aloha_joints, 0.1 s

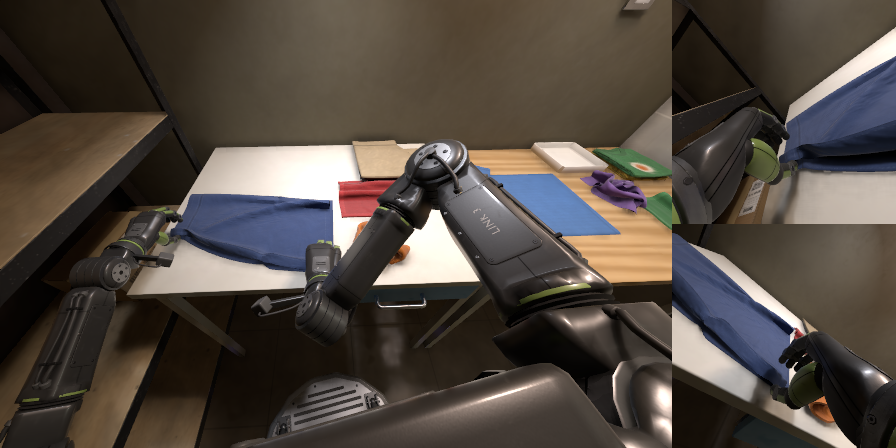R joints 90 8 -123 128 -154 110 -43, 400 -35 837, 41 -7 -91, 90 -15 41, 36, tips 15 22 124, 21 72 125, 4 72 125, -13 73 122, -28 75 110. L joints 14 37 -5 96 38 -33 0, 604 340 839, 58 -8 -81, -80 11 -58, 35, tips 15 -22 124, 21 -72 125, 4 -72 125, -12 -73 122, -27 -74 109. Torso joints 359. Base. Head -12 48. Camera 99 -15 1326, 65 -14 -74, -22 -98 0
[0.252, 0.638, -0.091, 1.668, 0.666, -0.574, 0.003, 0.36, 0.015, -0.022, 0.124, 0.021, -0.072, 0.125, 0.004, -0.072, 0.125, -0.012, -0.073, 0.122, -0.027, -0.074, 0.109, 1.576, 0.137, -2.154, 2.230, -2.683, 1.921, -0.755, 0.37, 0.015, 0.022, 0.124, 0.021, 0.072, 0.125, 0.004, 0.072, 0.125, -0.013, 0.073, 0.122, -0.028, 0.075, 0.110, 0.359, 0.000, 0.000, 0.000, -0.217, 0.839]

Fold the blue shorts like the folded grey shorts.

[0.280, 0.658, -0.089, 1.708, 0.662, -0.694, 0.045, 0.42, 0.015, -0.019, 0.124, 0.021, -0.075, 0.125, 0.004, -0.075, 0.125, -0.012, -0.075, 0.122, -0.027, -0.077, 0.109, 1.603, 0.170, -2.103, 2.257, -2.620, 1.888, -0.786, 0.43, 0.015, 0.019, 0.124, 0.021, 0.075, 0.125, 0.004, 0.075, 0.125, -0.013, 0.076, 0.121, -0.028, 0.078, 0.110, 0.359, 0.000, 0.000, 0.000, -0.217, 0.839]
